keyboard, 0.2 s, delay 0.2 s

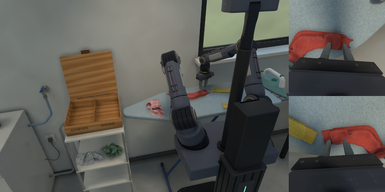R 391 799 1359, 0 100 0, -90 0 -44, 36. L 176 799 1362, 0 100 0, -90 0 44, 36. Base. Camera 1745, -4 53 85, 100 7 0

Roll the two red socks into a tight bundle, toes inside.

-
